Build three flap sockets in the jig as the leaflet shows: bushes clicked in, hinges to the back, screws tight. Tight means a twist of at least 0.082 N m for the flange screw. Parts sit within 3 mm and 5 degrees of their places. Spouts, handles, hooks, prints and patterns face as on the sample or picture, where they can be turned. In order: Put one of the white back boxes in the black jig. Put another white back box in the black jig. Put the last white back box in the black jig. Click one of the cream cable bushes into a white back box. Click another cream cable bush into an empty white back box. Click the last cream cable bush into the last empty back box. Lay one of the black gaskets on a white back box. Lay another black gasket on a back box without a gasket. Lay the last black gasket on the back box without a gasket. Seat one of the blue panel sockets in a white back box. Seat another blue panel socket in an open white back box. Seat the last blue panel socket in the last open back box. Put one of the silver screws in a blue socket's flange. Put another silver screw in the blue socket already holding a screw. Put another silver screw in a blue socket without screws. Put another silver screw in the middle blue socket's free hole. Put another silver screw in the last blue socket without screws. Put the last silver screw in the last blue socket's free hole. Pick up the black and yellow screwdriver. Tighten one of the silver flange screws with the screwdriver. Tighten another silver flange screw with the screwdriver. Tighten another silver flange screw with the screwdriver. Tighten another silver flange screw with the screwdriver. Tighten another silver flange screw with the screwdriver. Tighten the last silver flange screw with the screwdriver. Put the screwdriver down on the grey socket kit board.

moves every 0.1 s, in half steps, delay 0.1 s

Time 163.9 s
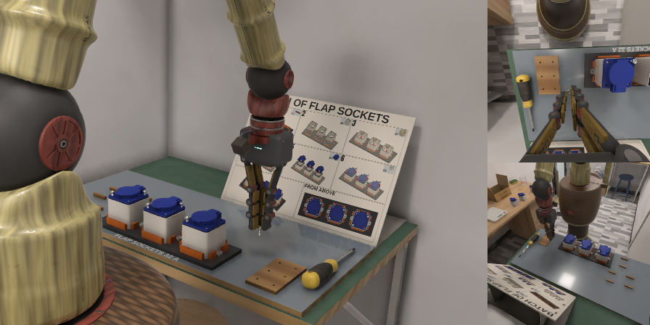C518 R511609510501600500417501555008e479461450

R420466537
R434480528
R461498516
R483510506
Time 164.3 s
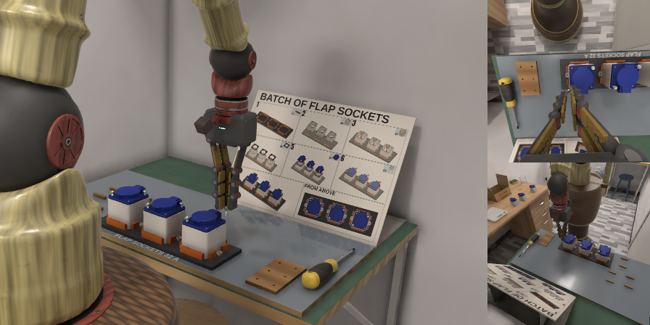C518 R495604517501600500417501555008e469458451

R498510498
hold
hold
hold
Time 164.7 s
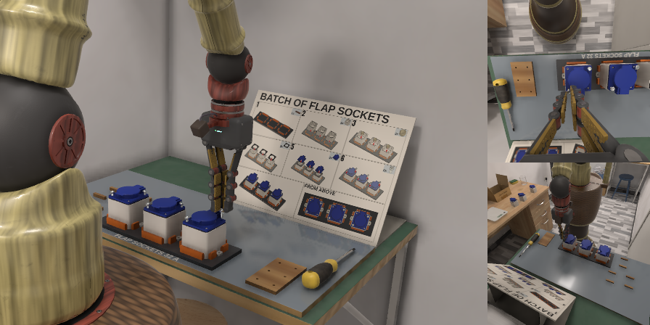C518 R495606518500600500417500555008e469459452

hold
R500500498
R500504498
R499506496
